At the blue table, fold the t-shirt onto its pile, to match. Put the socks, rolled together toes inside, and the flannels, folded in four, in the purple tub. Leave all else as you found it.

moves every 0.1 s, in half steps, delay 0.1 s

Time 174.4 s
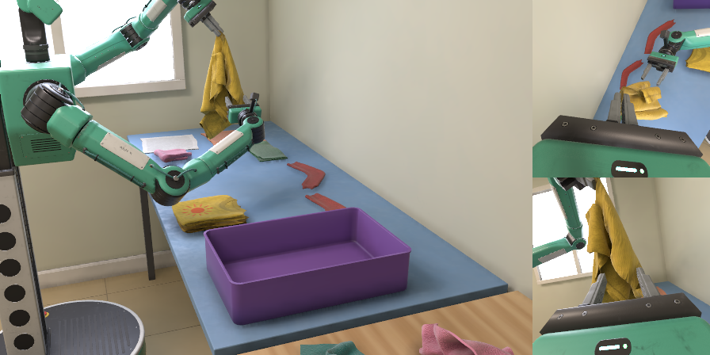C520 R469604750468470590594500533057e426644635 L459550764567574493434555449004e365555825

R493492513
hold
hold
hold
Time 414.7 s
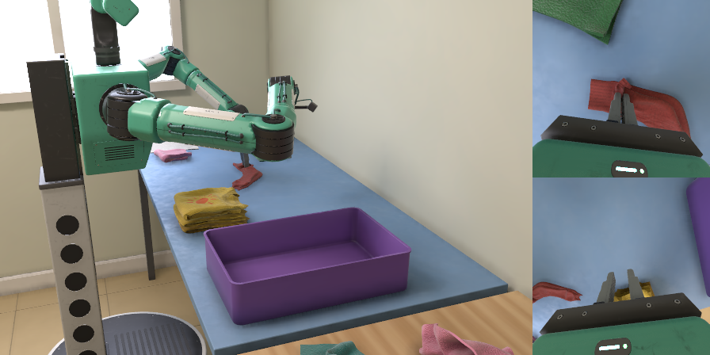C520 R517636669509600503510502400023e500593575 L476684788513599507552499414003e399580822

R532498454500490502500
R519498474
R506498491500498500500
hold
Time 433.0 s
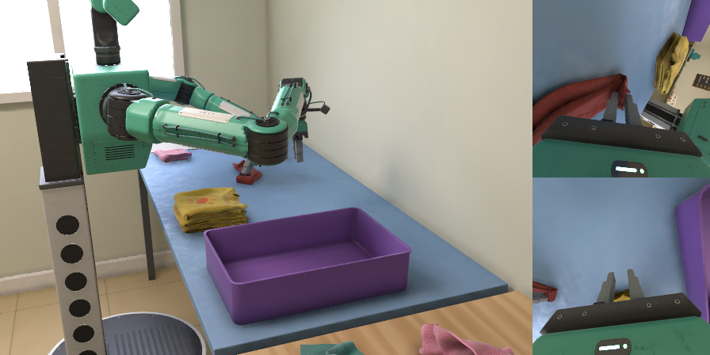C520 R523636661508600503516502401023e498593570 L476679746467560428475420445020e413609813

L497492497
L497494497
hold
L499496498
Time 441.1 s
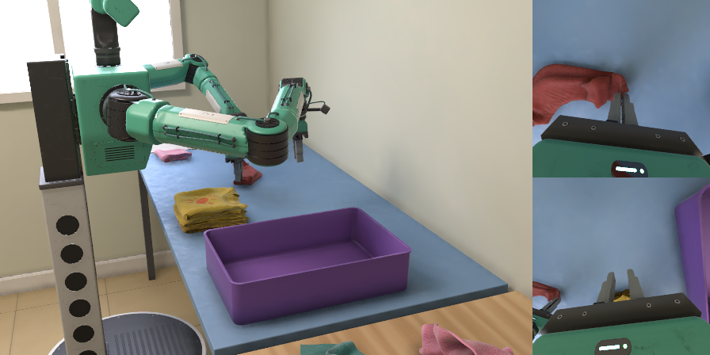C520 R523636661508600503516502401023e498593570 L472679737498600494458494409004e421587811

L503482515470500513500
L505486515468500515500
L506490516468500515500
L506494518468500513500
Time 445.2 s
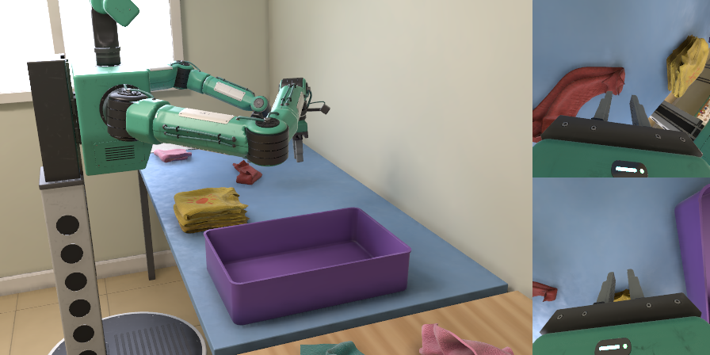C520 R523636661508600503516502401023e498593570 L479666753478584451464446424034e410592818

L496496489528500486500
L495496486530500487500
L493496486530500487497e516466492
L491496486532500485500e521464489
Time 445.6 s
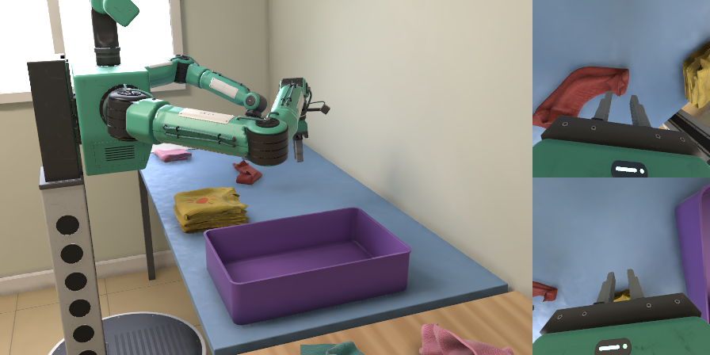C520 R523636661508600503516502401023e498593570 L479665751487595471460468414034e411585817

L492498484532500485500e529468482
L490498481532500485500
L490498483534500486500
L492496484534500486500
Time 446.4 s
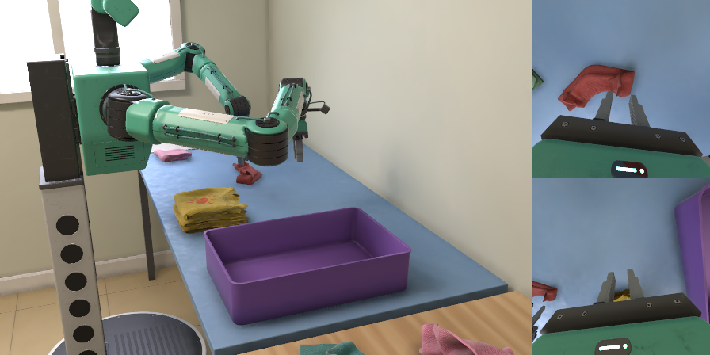C520 R523636661508600503516502401023e498593570 L476666744509598520459522411031e427575806

L493512486530500485500
L491514486530500487500
L492514490530500487500e555502443
L494512490528500486500
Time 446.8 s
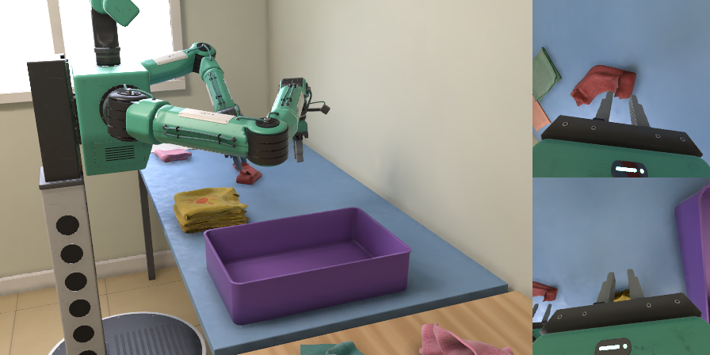C520 R523636661508600503516502401023e498593570 L474669741519589542463546419031e439575795

L496512493526500488500
L495514495523500489500
L495516497523500489500
L495514497521500491500
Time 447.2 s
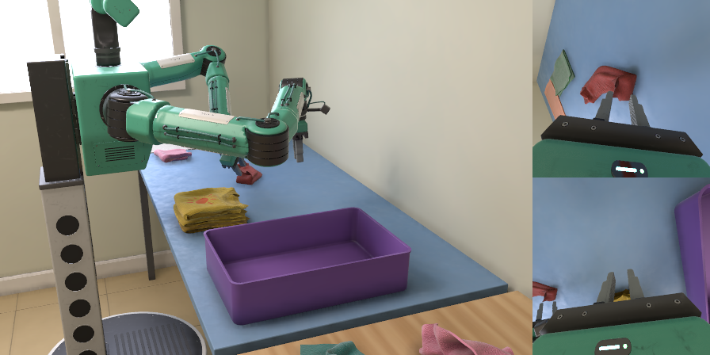C520 R523636661508600503516502401023e498593570 L474672740527577558468564430031e448579784

L497514497518500492500
L498514500516500492500
L498512501514500493500
L496506499509500496500
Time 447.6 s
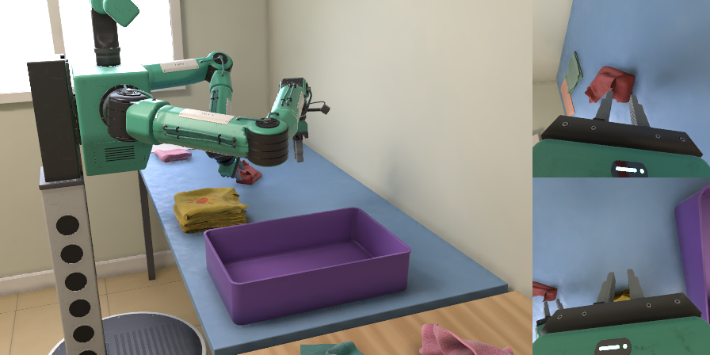C520 R523636661508600503516502401023e498593570 L473675739532567567472575440031e453583776

hold
hold
hold
hold
L499504504
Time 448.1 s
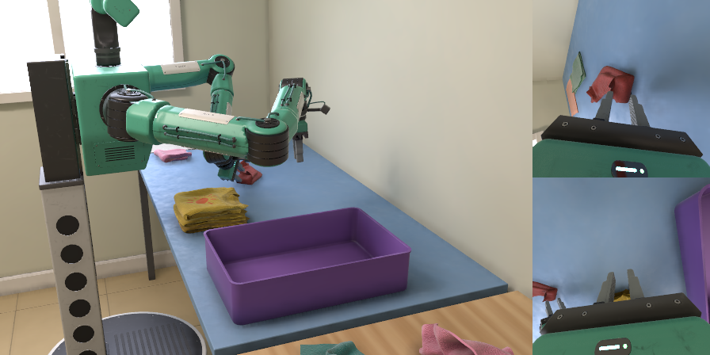C520 R523636661508600503516502401023e498593570 L473676739533564569473577442031e453584775

L501508504500500500497
L501512506
L501512506
L500512508
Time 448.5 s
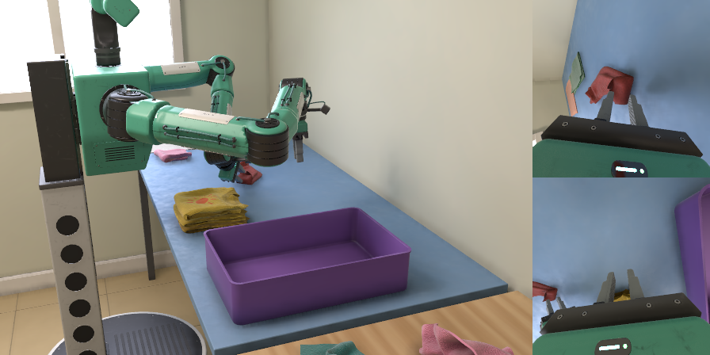C520 R523636661508600503516502401023e498593570 L474678740532564569473577442028e453585775

L502510511
L503508513
L503506513500500500497
L502504511
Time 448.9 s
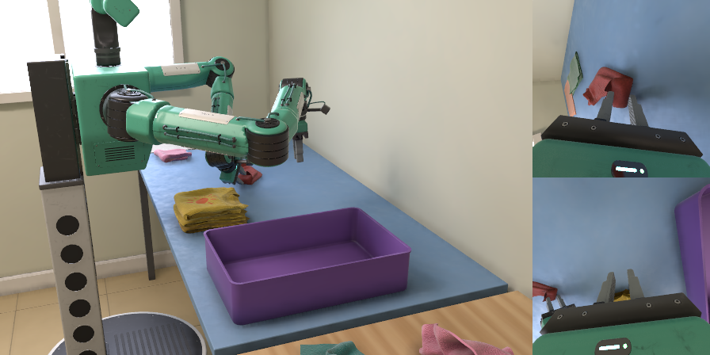C520 R523636661508600503516502401023e498593570 L475680742532564569473577442028e452586777

L502504509
hold
hold
L498498501500500500490
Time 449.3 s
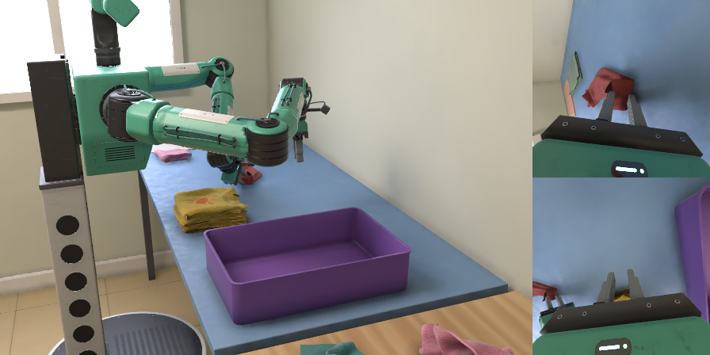C520 R523636661508600503516502401023e498593570 L475681744532564569473577442025e452586777

L498498501500500500490
hold
hold
L498498501500500500493
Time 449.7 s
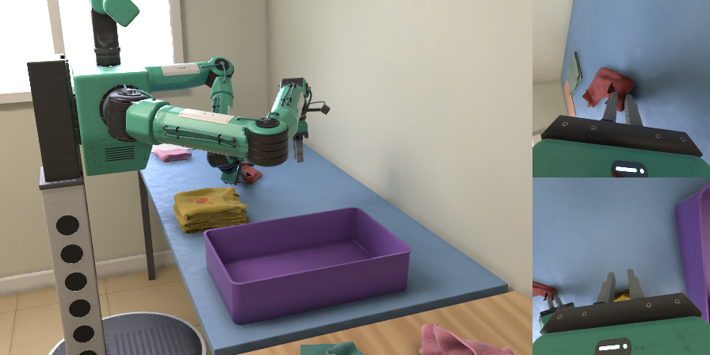C520 R523636661508600503516502401023e498593570 L475681744532564569473577442015e452586777

L500498502500500500493
L500500502500500500495
hold
hold
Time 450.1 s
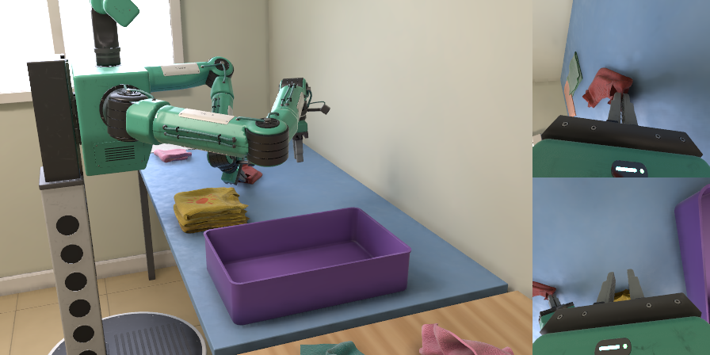C520 R523636661508600503516502401023e498593570 L476681744532564570472577442004e452586778

L498498501
hold
L500498502
hold
L499500504
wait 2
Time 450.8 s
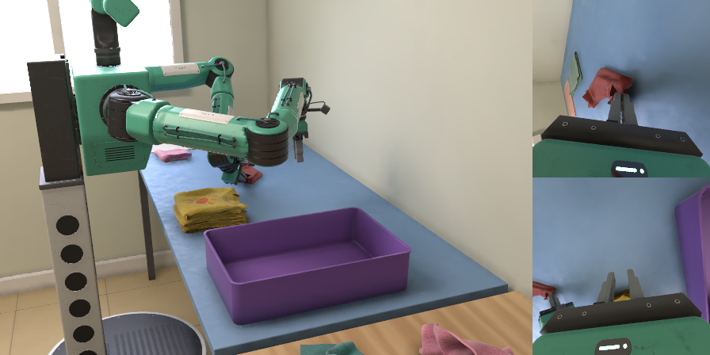C520 R523636661508600503516502401023e498593570 L476681745532564570472577442004e452586778

hold
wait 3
L497498497494498501516
L495496495487498503520e490490514
L497496497484500506500
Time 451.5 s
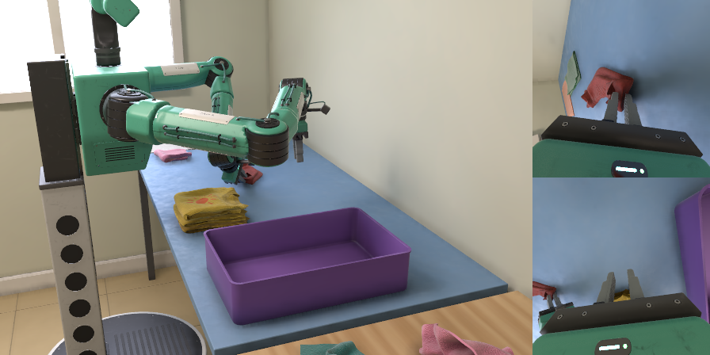C520 R523636661508600503516502401023e498594570 L476681744531568567472574438024e451585779

L496498499482500508505
L498498501479500509500
L498500501477500511504
L500500502475500510500
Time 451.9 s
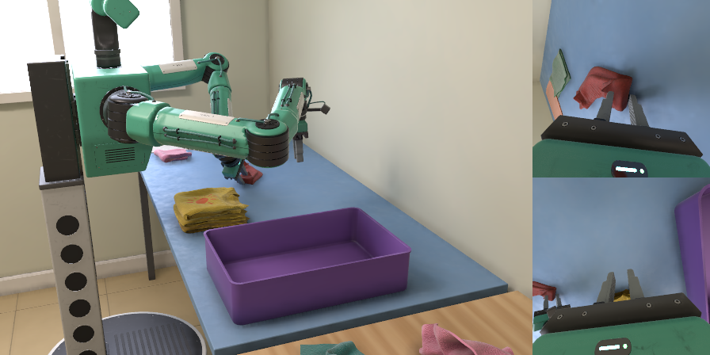C520 R523636661508600503516502401023e498594570 L475681744525579556467561428033e446583787

L500500502475500510504
L500502502475502510500e468494538
L498502501475500510500
L498504501475500510500
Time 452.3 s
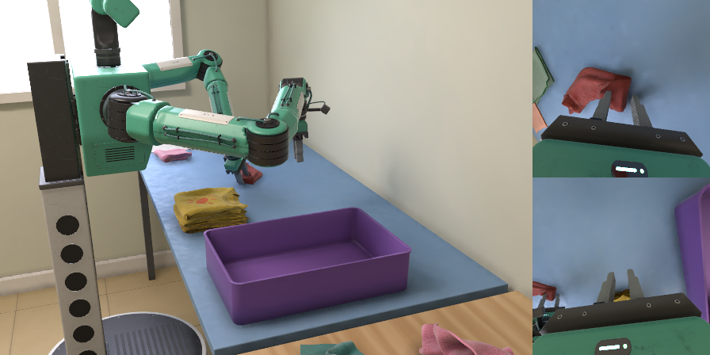C520 R523635661508600503516502401023e498593570 L476681744519590539463543418037e438581796

L498506501475500510500
L500504502477500509500
L498504501481500510503
L496502499484500508500
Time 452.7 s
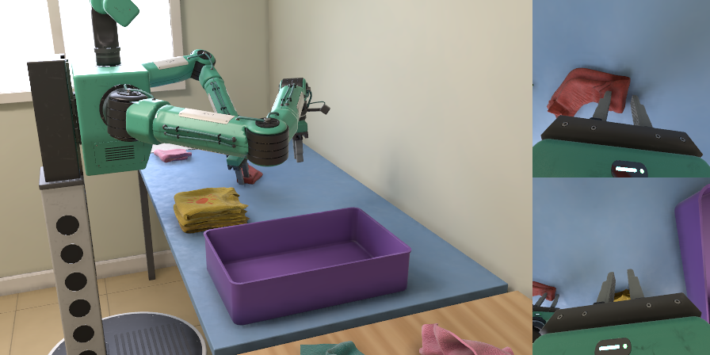C520 R523636661508600503516502401023e498593570 L476683744511597524460526412040e432582803

L498502500486500505500
L498502500491500502500
hold
hold
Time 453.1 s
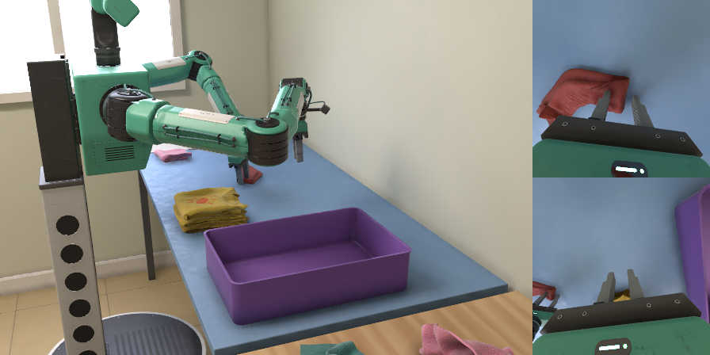C520 R523636661508600503516502401023e498593570 L476683744509598517459519411040e429583805

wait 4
L498500500
L500502502
L500504502
L498502501502500500494
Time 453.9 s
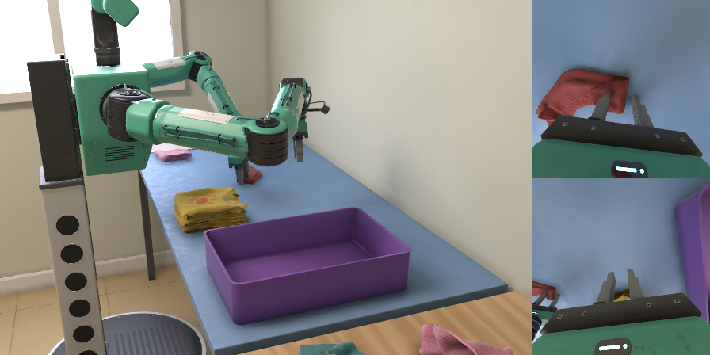C520 R523636661508600503516502401023e498593570 L476684745509598517459519411040e429584805

L500500502504500499500
L501500504507500498490
L501500506507500496500
L501500506509500496490
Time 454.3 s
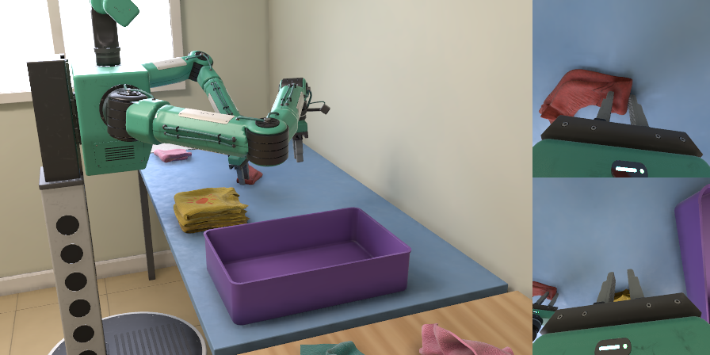C520 R523636661508600503516502401023e498593570 L476684745510597521460523412028e430584804

L500502508509500496490
L501500506507500496497
L501500506507500496500
L501500506509500496494
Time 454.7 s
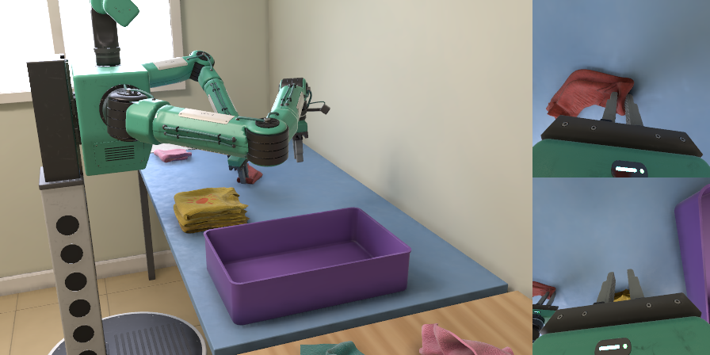C520 R523636661508600503516502401023e498593570 L477684747513595527460530413016e432583802

L501500506509500496500
L501500506509500496497
L501500506507500496500
L501502504507500496500
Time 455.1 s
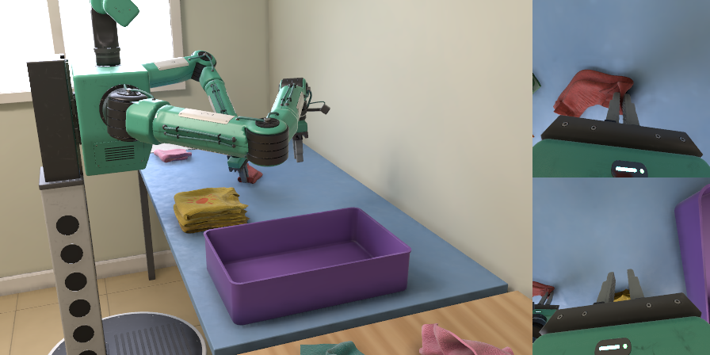C520 R523636661508600503516502401023e498593570 L477684748516593533461537416007e434583801

L500502502509500498500
L498500500509500498500
L498502501505500497500
hold
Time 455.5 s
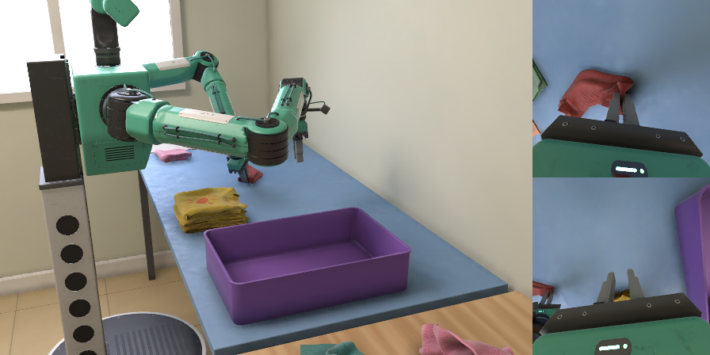C520 R523636661508600503516502401023e498593570 L477684748518591538462543418007e436583799

hold
L500504502
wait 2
L499498504493500502500
L499490504486500507500
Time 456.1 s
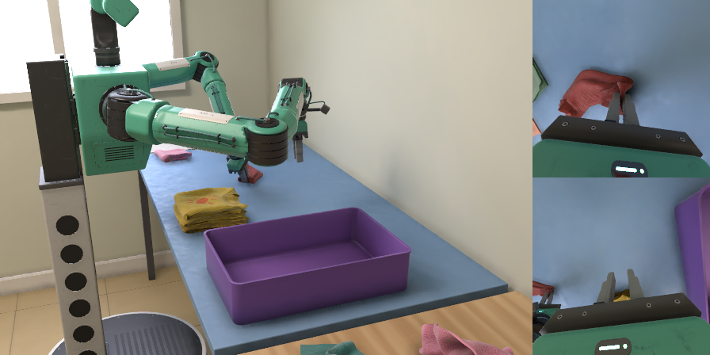C520 R523636661508600503516502401023e498593570 L477684748518591537462541417007e435583800

L499484504484500508500
L499484504482500508500
L499484504479498509500
L501484504477498511500
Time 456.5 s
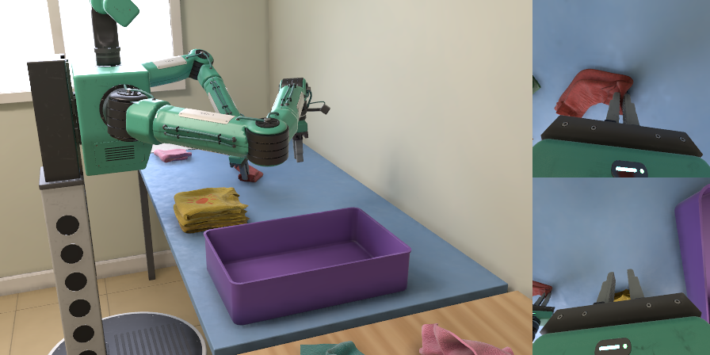C520 R523636661508600503516502401023e498593570 L478681749511596524460526412007e429582805

L501486506475498510500
L501486506472496512500
L501488506471496511500
L500488508470496513500
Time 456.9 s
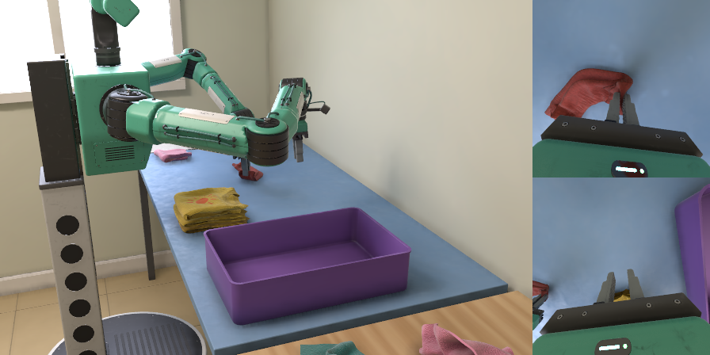C520 R523636661508600503516502401023e498593570 L478678750502600504461504408007e421582811

L500490508470496513500
Re501502502 L502492509468496513500e475516517
L502494511466496512500
L502496511467496511500
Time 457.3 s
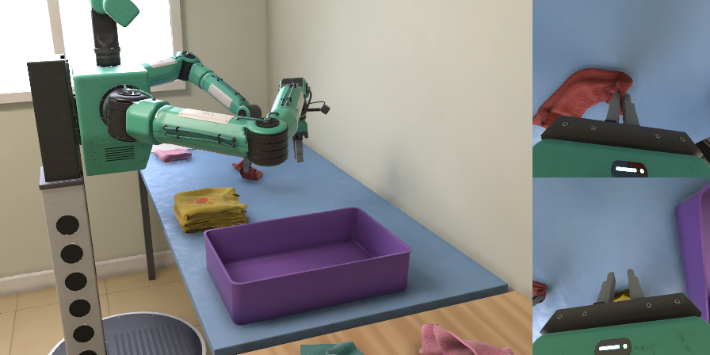C520 R523636661508600503516502401023e498593570 L479677752492598480464478409007e414586815

L502496511467494511500
L502496511469494511500
L502498511469494511500
L504498511469494511500
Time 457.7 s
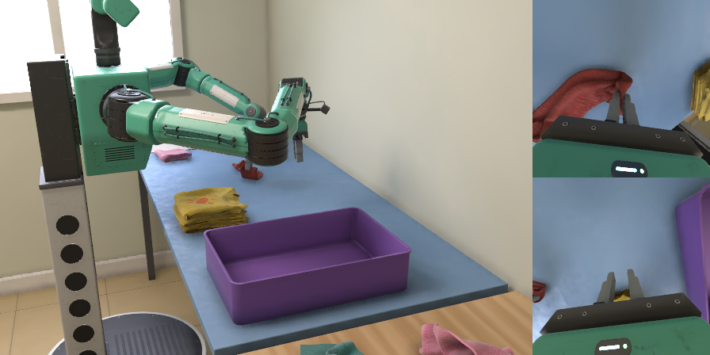C520 R523636661508600503516502401023e498593570 L480676755486589457471454416007e409593818

L501500513471496509500
L502500511471496509500
L502502509473496508500
L502504509476496507500e503522495
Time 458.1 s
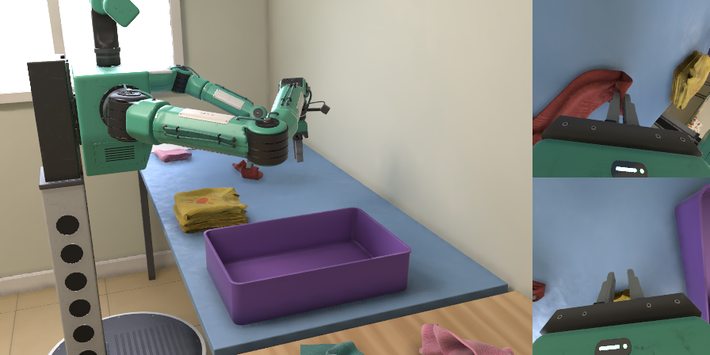C520 R523636661508600503516502401023e498593570 L481677758481576438478435427007e408600818

L501506506478496507500e504526493
L501506506480496506500
L499506506482496506500
L501504506485496505500
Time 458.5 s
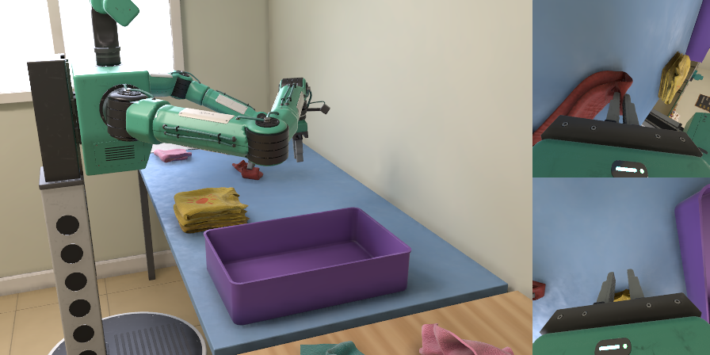C520 R523636661508600503516502401023e498593570 L481678759480565426483424438007e407605817

L500502502491498502500
hold
hold
hold
L500500502496500501500
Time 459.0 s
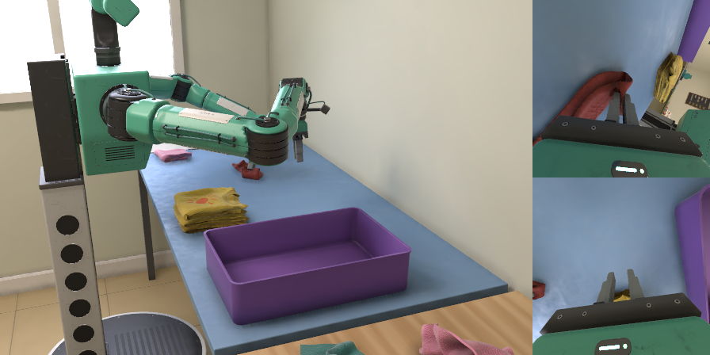C520 R522636661508600503516502401023e498593570 L481679760480561424484421441007e407607816

L499500504493502502512
hold
L498496500
L498496500
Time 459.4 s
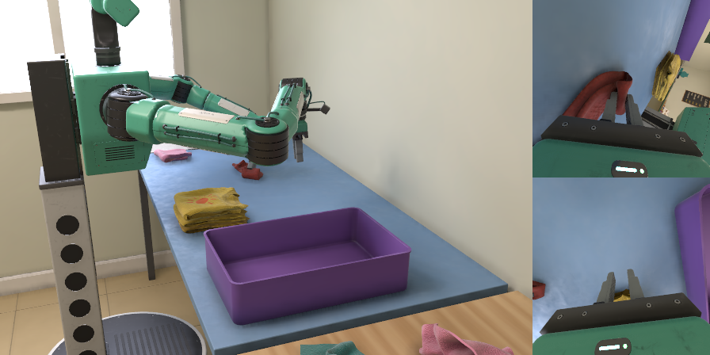C520 R523636661508600503516502401023e498593570 L481679760479559422485419443019e408608816

L500494502
L502492509
L503490515
L503488521
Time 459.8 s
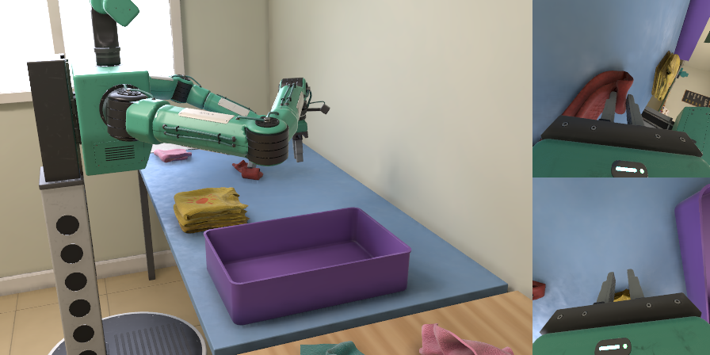C520 R523636661508600503516502401023e498593570 L482678762479559422485419443019e408607816

L503488523
L505486522e507494498
L506482520e509490498
L504478517e504488499
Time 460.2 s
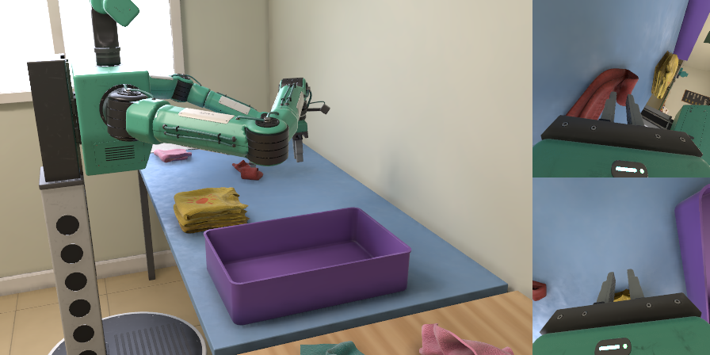C520 R522636661508600503516502401023e498593570 L483675767479559422485419443019e408606816

L501474515e502490500
L501482506e502494499
hold
L499498498
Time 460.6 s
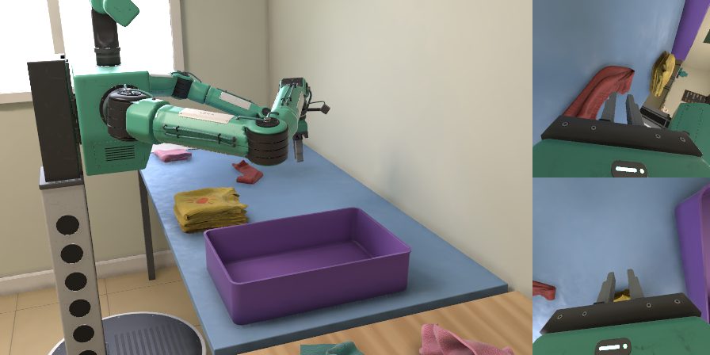C520 R522636661508600503516502401023e498593570 L484672769479559422485419443019e408604817

L498498500
hold
hold
L496492493507500498500
L495486486514500495500
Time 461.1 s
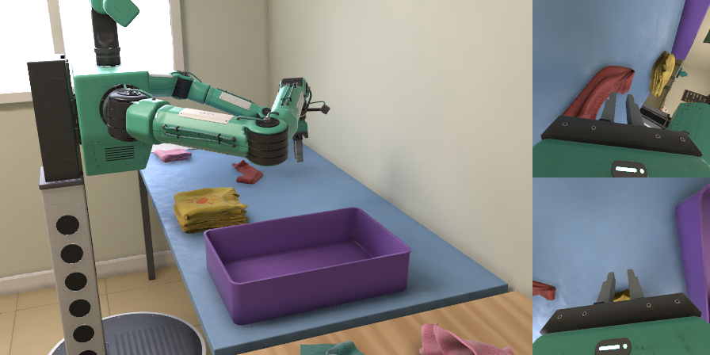C520 R523636661508600503516502401023e498593570 L484671769479560423484420442019e408603817

L494482484520502494500
L492484482522502493500
L493484480525502492500
L493484480529502492500
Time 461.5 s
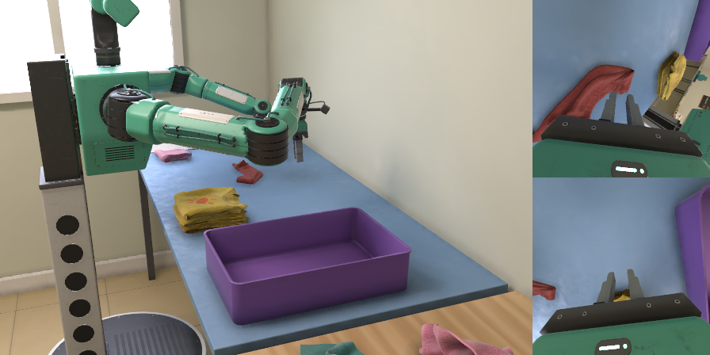C520 R523636661508600503516502401023e498593570 L482668765482573434480432430019e405597819

L492486475531502491500
L492492475531502491505e511460498
L490498475533504491500e518460494
L490498473535504490507
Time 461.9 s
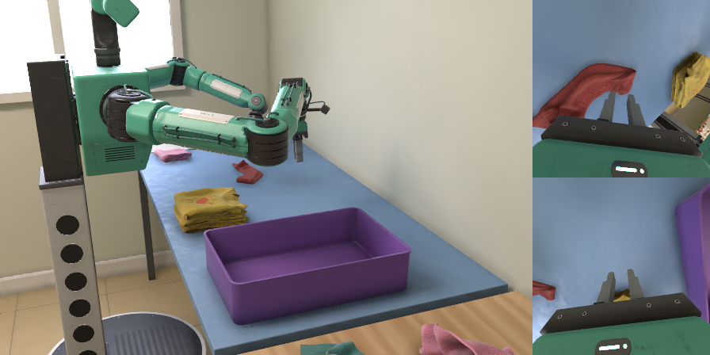C520 R522636661508600503516502401023e498594570 L481667760486588454474452416024e406589819

L490500473536504488500
L488504472536504488504
L488508472536502488500
L488508472533502489504
